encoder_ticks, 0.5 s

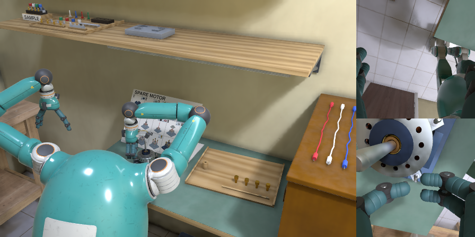R joints 128 48 -72 119 -71 91 95, 362 -17 958, 0 -1 -100, -100 -10 0, 12, tips 0 -16 130, 12 14 131, -12 13 130. L joints 127 109 -57 122 -52 115 -38, 320 341 1095, 0 0 -100, 0 -100 0, 126, tips 0 75 145, 12 -74 147, -12 -74 147. Torso joints 380. Camera -834 -500 1815, 86 20 -46, 22 -98 0
3501,2594,1232,3402,1239,3083,3124,12,0,-16,130,12,14,131,-12,13,130,3490,3290,1400,3436,1461,3352,1621,126,0,75,145,12,-74,147,-12,-74,147,380

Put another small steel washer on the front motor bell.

3545,2611,1274,3366,1305,3134,3097,14,0,-16,129,12,15,130,-12,15,130,3490,3289,1400,3436,1461,3352,1621,126,0,75,145,12,-74,147,-12,-74,147,380
